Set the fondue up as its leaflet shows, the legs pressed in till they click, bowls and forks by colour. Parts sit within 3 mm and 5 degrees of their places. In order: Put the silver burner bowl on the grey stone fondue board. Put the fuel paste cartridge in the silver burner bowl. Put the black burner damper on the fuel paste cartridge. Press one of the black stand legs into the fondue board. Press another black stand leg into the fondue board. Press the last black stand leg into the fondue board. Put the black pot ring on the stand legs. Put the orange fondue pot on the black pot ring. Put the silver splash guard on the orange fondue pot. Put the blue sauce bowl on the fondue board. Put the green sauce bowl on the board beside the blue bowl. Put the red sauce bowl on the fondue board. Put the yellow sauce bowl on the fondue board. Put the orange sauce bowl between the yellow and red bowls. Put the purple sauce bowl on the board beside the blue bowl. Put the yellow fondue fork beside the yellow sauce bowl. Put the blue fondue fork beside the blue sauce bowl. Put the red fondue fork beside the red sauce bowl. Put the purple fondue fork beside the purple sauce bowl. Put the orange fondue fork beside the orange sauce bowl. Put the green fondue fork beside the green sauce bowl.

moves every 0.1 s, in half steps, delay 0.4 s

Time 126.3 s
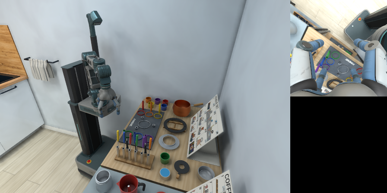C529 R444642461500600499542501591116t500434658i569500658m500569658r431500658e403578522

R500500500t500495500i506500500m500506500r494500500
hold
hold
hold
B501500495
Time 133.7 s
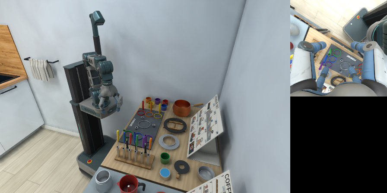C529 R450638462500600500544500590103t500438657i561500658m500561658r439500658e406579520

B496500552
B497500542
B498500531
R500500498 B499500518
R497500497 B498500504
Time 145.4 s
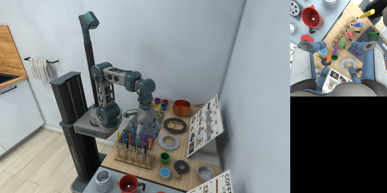C529 R506645404499600500543500590103t500438657i561500658m500561658r439500658e448576447

R601538477499530496500
R601538477497530493500
R599538476496530489500
R598536474495530487500
R598534472493530484500
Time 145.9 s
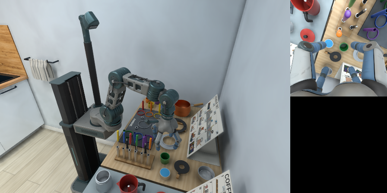C529 R533656399500600500566500575103t500438657i561500658m500561658r439500658e473582438

R599536470492530482500
R594540471492530480500
R588548472492528480500
R584556473494528482500
R575560475497526485500
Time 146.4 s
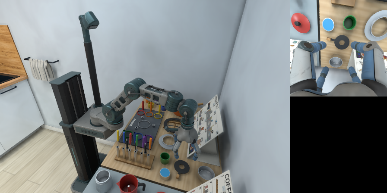C529 R560666392510599495584494554103t500438657i561500658m500561658r439500658e492596432

R564558479499524487500
R548550484500518492500
R531540488499512494500
R516524493
hold
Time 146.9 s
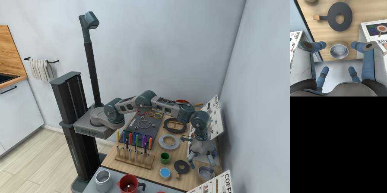C529 R581681386520597488593484532103t500438657i561500658m500561658r439500658e505614430

R502498498
hold
hold
hold
hold
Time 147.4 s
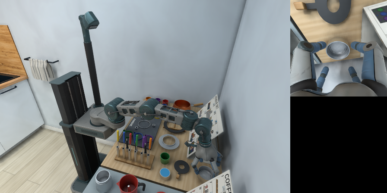C529 R585686384522597487594482527103t500438657i561500658m500561658r439500658e508622429

Re496508489
hold
Re494510489
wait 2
R500500500
hold
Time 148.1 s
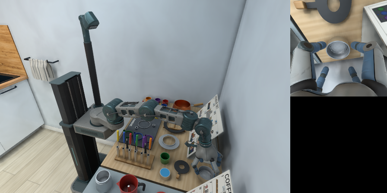C529 R585686384522597487594482527103t500438657i561500658m500561658r439500658e507623427

hold
R497522497
R493546494
R495552495
R498542498
R500526502
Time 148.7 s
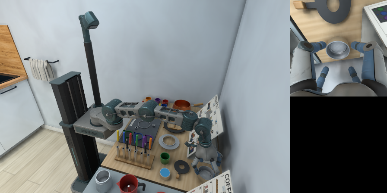C529 R585688384522597487594482528103t500438657i561500658m500561658r439500658e506624426

hold
hold
Rt500505500i495500500m500495500r505500500
hold
Rt500505500
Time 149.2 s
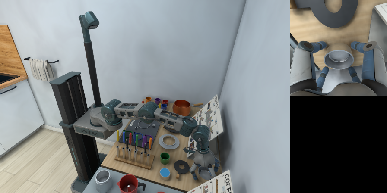C529 R584697384522597487594482528103t500438657i561500658m500561658r439500658e506625425

Rt500505500i495500500m500495500r505500500
Rt500505500i495500500m500495500r505500500
Rt500505500i495500500m500495500r505500500
Rt500505500i495500500m500495500r505500500
Rt500505500i499500500m500499500r505500500
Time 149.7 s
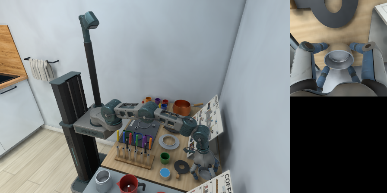C529 R584697384522597487594482527093t500444657i556500658m500556658r444500658e506625425

Rt500502500i495500499m500495499r505500499
Rt500507499i487500498m500487498r512500498
Rt500511498i480500496m500479496r519500496
Rt500513497i479500495r520500495
Ri480500496m500480496
Rr519500496
Rt500511498
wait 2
R494484499
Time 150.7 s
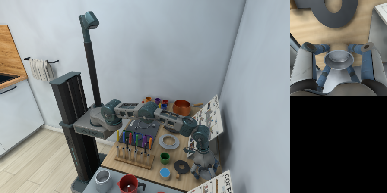C529 R584697384522597487594482527082t500450657i551500657m500551658r449500657e506625425

R484470501
R466460505
R450458512e450430495
R441458526
R436462539502498500500
R438470558
R440478571504498501500
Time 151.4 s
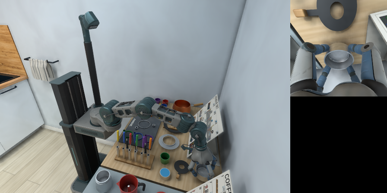C529 R578690385523596486594482527082t500450657i551500657m500551658r449500657e499614425

R440482579502498500500
R439482583500498502500
R438484587
R440488587
R439492585502498502500
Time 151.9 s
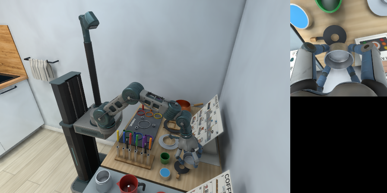C529 R561683401524596488594480529082t500450657i551500657m500551658r449500657e482594431

R438492587
R438494587
R440496587500498502500
R440498589
R440500587502498502500
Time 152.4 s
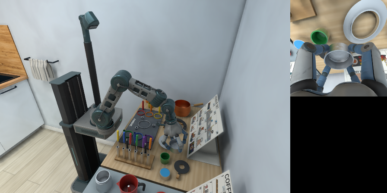C529 R544680424524596488593481530082t500450657i551500657m500551658r449500657e466583441

R438502587
R438504587502498502500
R438504587
R439506585500498500500
R439510585
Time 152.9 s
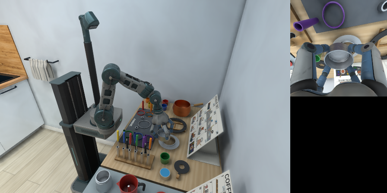C529 R528679447524596488593481531082t500450657i551500657m500551658r449500657e453577448

R441510585502498502500
R441512585
R441514583500498502500e499504516
R447516575
R453520566502498500500
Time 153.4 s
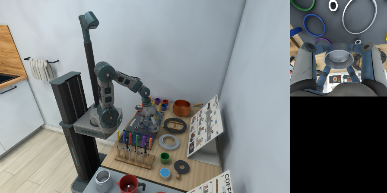C529 R511681470524596488593481533082t500450657i551500657m500551658r449500657e445576450

R477526548
R492530527502498502500
R496520509
hold
hold
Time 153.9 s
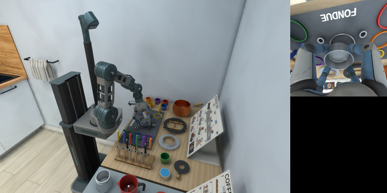C529 R499687489524596488592481534082t500450657i551500657m500551658r449500657e447577456

hold
R500500500
R500504502
R497506503
R497508503
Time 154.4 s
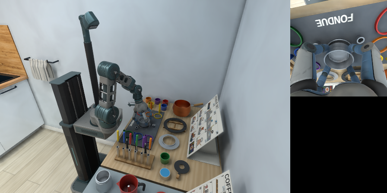C529 R498689490523597489592482534082t500450657i551500657m500551658r449500657e449577458

R500508502
R500508502
R500508500
R500508500
R500508500
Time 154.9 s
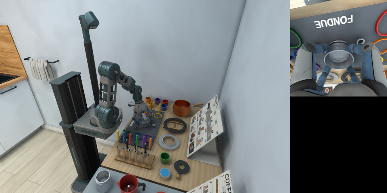C529 R498691491523597489592482534082t500450657i551500657m500551658r449500657e450577460

R500508500
R500506500
R500498500
hold
R500500500
